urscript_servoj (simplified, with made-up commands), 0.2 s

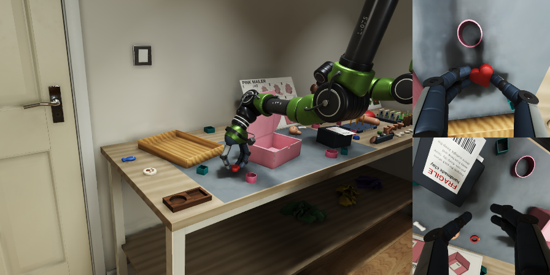R joints 2 7 92 -34 -77 -122, 545 -295 929, -1 0 -100, -52 85 0, 33, tips 0 -25 146, 12 24 146, -12 24 147. L joints -4 5 79 -40 -88 -84, 491 261 841, 0 0 -100, 2 100 0, 32, tips 0 25 145, 12 -26 147, -12 -23 147. Torso joints 764. Base. Camera -257 910 1277, 78 -54 -32, -56 -83 3
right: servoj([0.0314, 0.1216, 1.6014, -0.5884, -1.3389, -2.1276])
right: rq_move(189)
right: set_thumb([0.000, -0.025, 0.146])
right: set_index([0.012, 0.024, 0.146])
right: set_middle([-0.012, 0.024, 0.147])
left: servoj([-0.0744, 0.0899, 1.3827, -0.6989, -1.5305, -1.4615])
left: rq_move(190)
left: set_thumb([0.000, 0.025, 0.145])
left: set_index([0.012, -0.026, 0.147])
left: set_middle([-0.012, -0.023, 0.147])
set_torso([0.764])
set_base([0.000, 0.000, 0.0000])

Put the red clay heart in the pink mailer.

left: servoj([-0.1362, 0.0517, 1.5431, -0.7000, -1.6077, -1.5623])
left: rq_move(220)
left: set_thumb([0.000, 0.016, 0.143])
left: set_index([0.012, -0.019, 0.145])
left: set_middle([-0.012, -0.016, 0.145])
